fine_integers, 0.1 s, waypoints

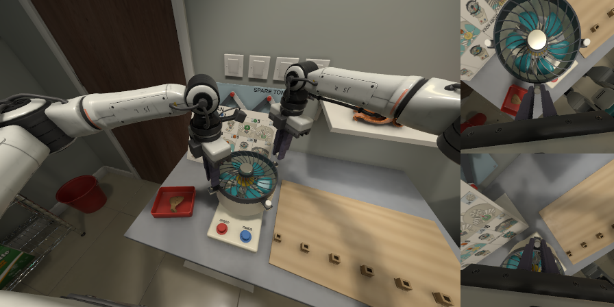R 584 -83 211, 0 0 -100, -80 -60 0, 17. L 431 120 211, 0 0 -100, -71 -71 0, 17. Base. Head 10 42. Camera 152 15 585, 73 13 -67, 18 -98 0
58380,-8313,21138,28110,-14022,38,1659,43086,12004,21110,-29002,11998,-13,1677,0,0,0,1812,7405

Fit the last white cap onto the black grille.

58111,-7956,20338,28176,-13944,29,0,42818,12362,20310,-29081,11918,10,0,4,-2,-2,1998,7281
